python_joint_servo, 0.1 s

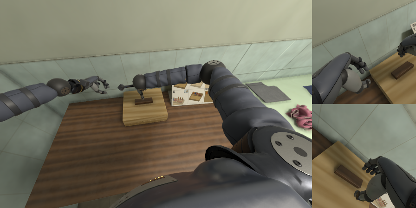R joints 81 30 -100 94 42 -75 86, 612 -130 224, 1 -9 -100, 98 -20 2, 63, tips 15 8 124, 21 85 125, 4 85 125, -12 86 122, -28 88 109. L joints 92 39 -108 87 85 -19 33, 652 80 307, 7 -40 -91, -88 41 -24, 22, tips 15 -28 124, 24 -65 125, 7 -65 125, -10 -40 66, -21 -39 60. Torso joints 839. Base. Head -22 52. Camera 119 -29 743, 57 -23 -79, -38 -92 0
right.servo_j([1.419, 0.520, -1.738, 1.633, 0.725, -1.317, 1.493])
right.gripper.move(0.063)
right.move_thumb(0.015, 0.008, 0.124)
right.move_index(0.021, 0.085, 0.125)
right.move_middle(0.004, 0.085, 0.125)
right.move_ring(-0.012, 0.086, 0.122)
right.move_little(-0.028, 0.088, 0.109)
left.servo_j([1.610, 0.681, -1.892, 1.517, 1.489, -0.330, 0.570])
left.gripper.move(0.022)
left.move_thumb(0.015, -0.028, 0.124)
left.move_index(0.024, -0.065, 0.125)
left.move_middle(0.007, -0.065, 0.125)
left.move_ring(-0.010, -0.040, 0.066)
left.move_little(-0.021, -0.039, 0.060)
torso.move(0.839)
base.move(0.000, 0.000, 0.000)
head.move(-0.390, 0.907)

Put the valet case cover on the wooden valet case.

right.servo_j([1.425, 0.521, -1.732, 1.643, 0.735, -1.330, 1.489])
right.move_index(0.021, 0.086, 0.125)
right.move_middle(0.004, 0.086, 0.125)
right.move_little(-0.027, 0.087, 0.109)
left.gripper.move(0.023)
left.move_index(0.024, -0.066, 0.125)
left.move_middle(0.006, -0.066, 0.125)
left.move_ring(-0.010, -0.041, 0.065)
head.move(-0.389, 0.907)
